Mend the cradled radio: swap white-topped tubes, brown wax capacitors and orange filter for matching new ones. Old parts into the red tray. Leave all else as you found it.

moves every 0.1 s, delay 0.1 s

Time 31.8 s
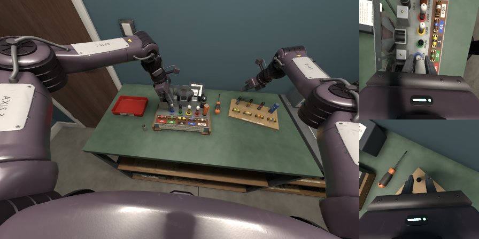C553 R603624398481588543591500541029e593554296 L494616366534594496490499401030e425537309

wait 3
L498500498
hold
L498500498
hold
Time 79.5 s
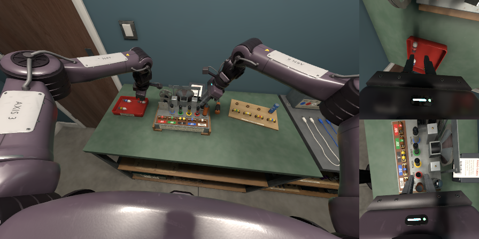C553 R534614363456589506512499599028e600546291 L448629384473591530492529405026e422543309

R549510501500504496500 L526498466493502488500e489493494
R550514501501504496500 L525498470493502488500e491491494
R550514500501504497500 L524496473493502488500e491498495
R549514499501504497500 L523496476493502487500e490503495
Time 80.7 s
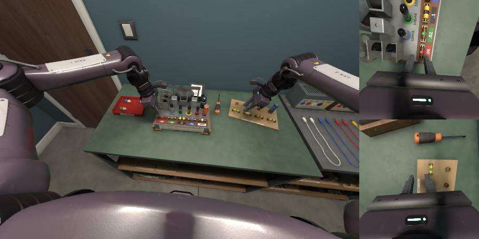C553 R599630365472595515528493596028e614548280 L477625355528596501492503400026e407545301

R547513500501505496500 L505498496498501496500
R545512500501504496500 L502498497
R539510500500503496500 L500499499
R527507499500502497500
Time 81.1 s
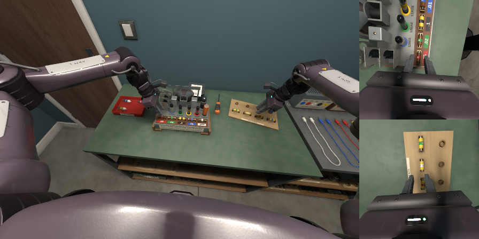C553 R621636366478596518534490593028e612552283 L480624353534594497490500400026e406546301

R515504499
hold
R500499497
hold
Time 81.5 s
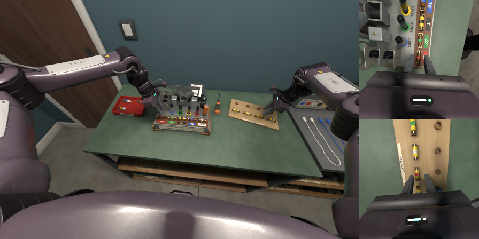C553 R629638366481597518535490593028e607555287 L480624353534594496490500400026e406546301

R498499497
hold
hold
R497499496 L499500499
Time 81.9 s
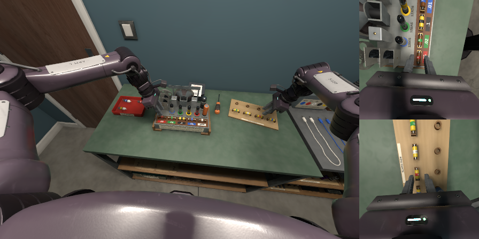C553 R629638366481597518536490593028e607555287 L480624353534594497490500400026e406546301

R496498496 L498500499
R497498496
hold
hold
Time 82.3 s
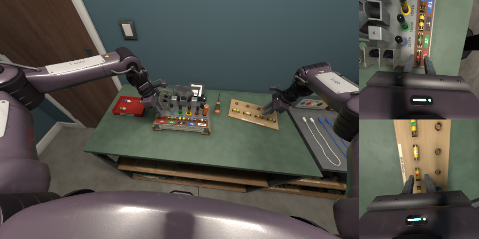C553 R629638366481597518536490593028e608554286 L480624354534594497490500400026e406546301

hold
R498505497500501500500 L499506499
R498512497 L499512498
R497519497 L499519498
R497522498501500500500 L499523499
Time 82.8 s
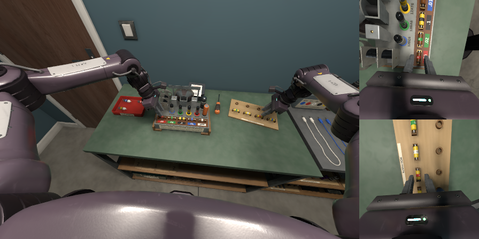C553 R629641366481597518536490593028e608556287 L480627353534594496490500400026e406547302

R498519498 L499520499
R499513497 L499514499501499500500
R498506497 L500507498
hold
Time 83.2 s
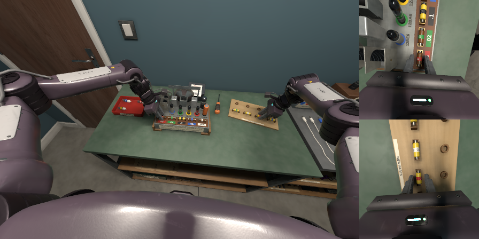C553 R629650366481596519536489593028e606561287 L480636353534594497491500400026e407551302

hold
R498499497500500500472 L499499500500500499474
hold
L499500499500500500500
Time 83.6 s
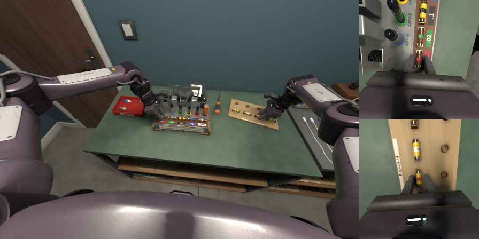C553 R629650366481596519536489592028e605561288 L480637353534594497491500400026e407551302

hold
R499498496
hold
hold
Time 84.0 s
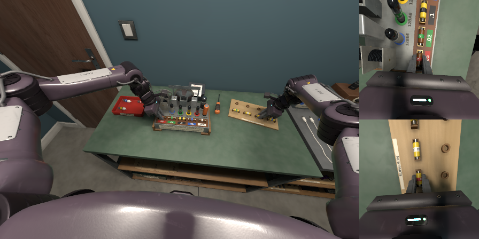C553 R629650366481596519536489593013e605561288 L480637353534594497491500400013e407552302

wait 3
R499498497
hold
hold
R499490496 L499494499
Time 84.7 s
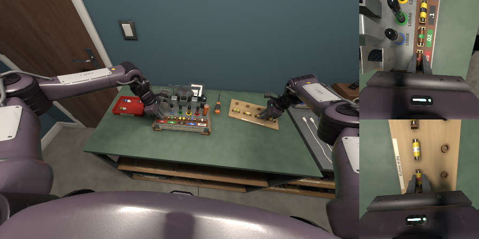C553 R629650366481596519536489593013e605561288 L480637353534594497491500400013e407551302

R498479496 L499488499
R492467494e514478490 L499481499e502489502
R483459490 L498475500
R471462485500499501500 L490484503
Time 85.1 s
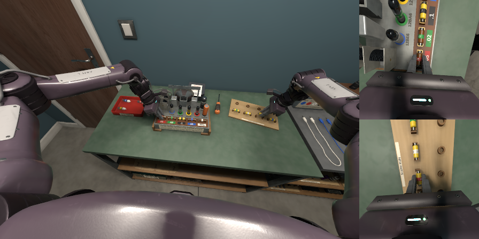C553 R628642365481596519536489593013e610555283 L480634353534594497491500400013e406549301

R458473483500498502500 L482499508
R450485484500497502500 L472507517
R448494483500497501500 L464510521
R447498482500497502500 L460511522
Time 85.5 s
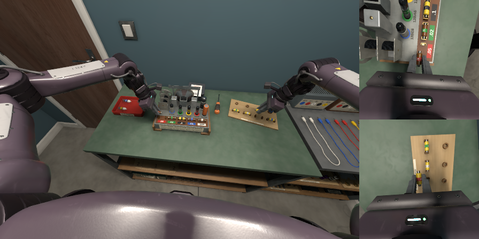C553 R612630360479596519535489593013e621549273 L472631358534594497491500400013e405548301

R447498481500497502500e504499494 L459510522
R448498481500497502500 L459510522
R449497481500498502500 L459510523e515501510
R449498482500498502500 L462510522500501500500
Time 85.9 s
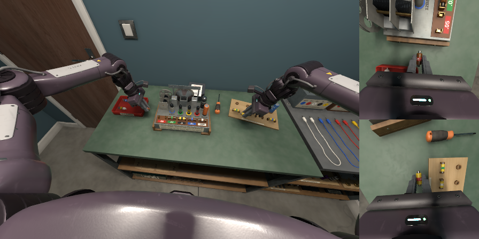C553 R589629352477596518531489595013e624549268 L455635368534594497491500400013e406549302

R448499483500497502500 L466509520
R448499484500497502500 L475506514501500501500
R448498487501497502500 L484502509
R447497490501497502500 L492500503
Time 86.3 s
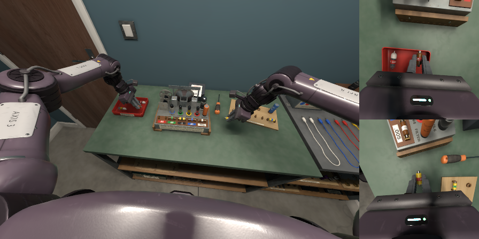C553 R566629344474595518528490595013e623550270 L440640377534594497490500401013e414551306

R446498492500497502500
R446497496500497502500e478500527 L500500498
R446498499501497502500e475498527
R447498502501497502500
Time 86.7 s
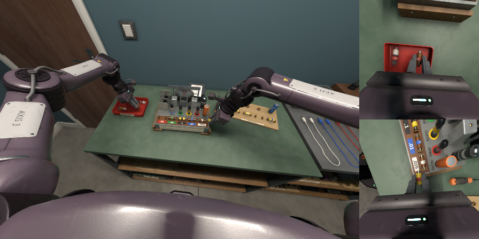C553 R542628341470594517524490597013e616551279 L438641379534594497490501401013e416552307

R448497505500497502500
R448496508501497503500
R448497510501497503500 L501499497
R449497512501497502500
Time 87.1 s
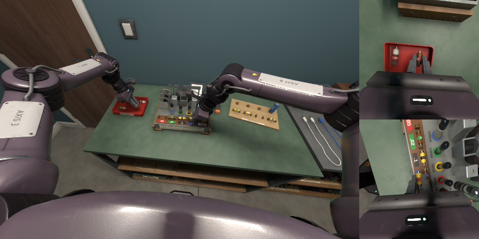C553 R518626344467593516519490598013e602551291 L438640379534594497490500401013e416551307

R449498512501497502500e456500521
R449498513501497502500e454499518
R451498512501497502500e453502514
R459501510501497502500e459504509
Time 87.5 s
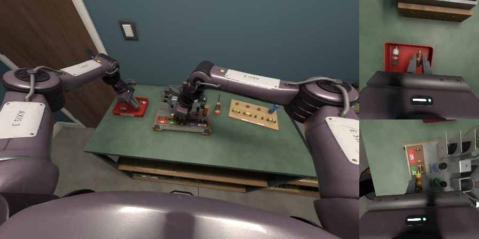C553 R494627350463592515515490598013e582552300 L438641379534594497490501401013e416552307

R468505508501498502500e466504506
R482511504
R494514501
R500510499
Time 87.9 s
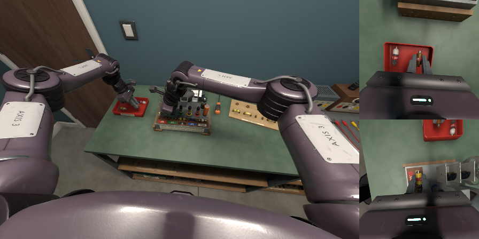C553 R480630354461591514512490599013e569554302 L438641379534594497490501401013e416552307

hold
hold
hold
hold
R502499499
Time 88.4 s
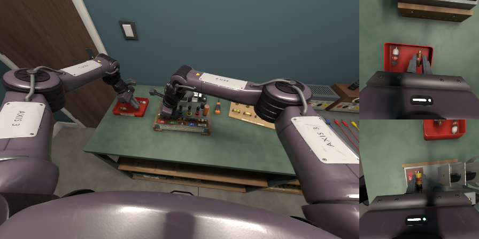C553 R479633354461591515512489599013e568556303 L438641379534594497490500401013e416552307

R503499500 L502499497
R504499500 L503499496
hold
R501499499
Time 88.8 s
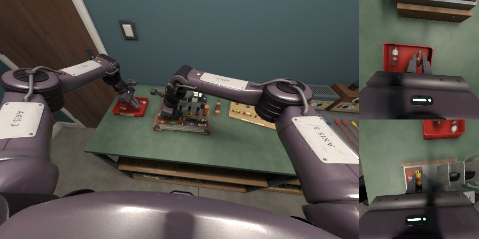C553 R480633354461591515512489599013e568556302 L439641378534594497490500401013e415552306

hold
hold
R500499497500499500500 L500505498
R500498496 L500511498
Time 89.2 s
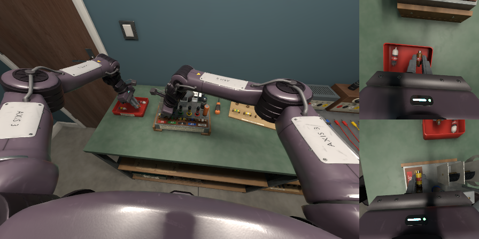C553 R480633354461591515512489599013e568556302 L439641378534594497490501401013e415552306

R500501497 L500518498
R501505498 L500522498500501500500
R501507498 L500519498
R501507499 L501513498500500500510
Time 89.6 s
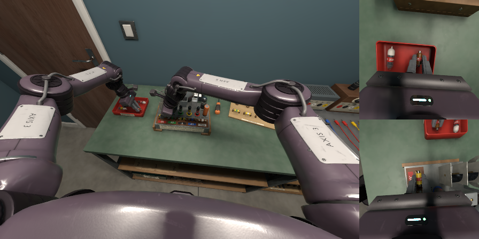C553 R480634354461591514511489599013e568556302 L438650378534594496489500401013e418556308

R503505498 L501506498500500500509
R506504498500500499500 L501501498
R509506498499500495500
R511507498499500491500
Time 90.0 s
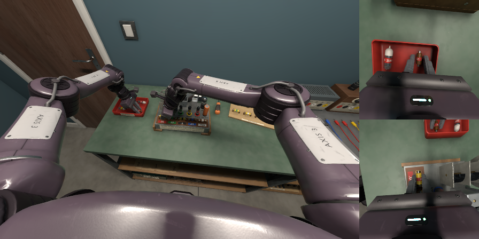C553 R480636354461591514511489599013e568557303 L438653379534594496489500401022e421559309

R509507498499500489500
R509509498498500489500 L502497497
R508513498498500492500 L502489497
R506518498499500494500 L502480498
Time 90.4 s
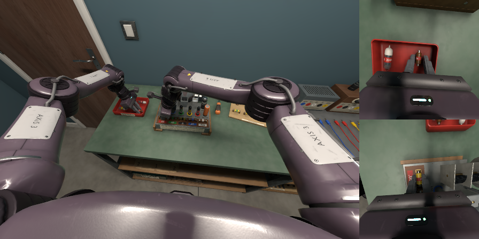C553 R481637354472595513510489599013e561555303 L439652379534594496489500401022e421559309

R505518498 L502469499
R504515498 L501463499
R503510499 L500468499
R502505499 L500478500
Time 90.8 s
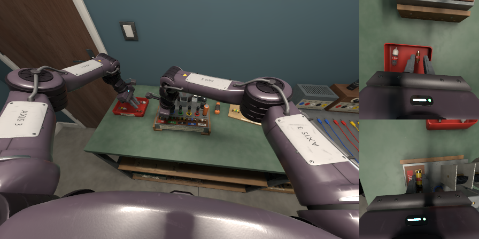C553 R480638355474596514509488599013e557555304 L438638380534594497489501401022e417552309

R501501499 L500488500
R501498499
R501497499
hold
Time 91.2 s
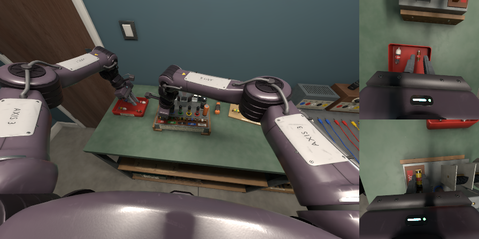C553 R480637354476596512509490599013e556554303 L438634379534594496489500401022e416549307

hold
hold
R501499498500500500500
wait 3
R501499498500500500512
hold
hold
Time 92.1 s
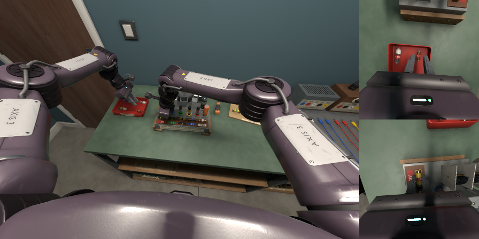C553 R480637353476596512509490599013e556554303 L438634379534594496489500401022e416548307

hold
R501499499 L502499497500500500505
R501492499 L505499494
R501483499 L508498491
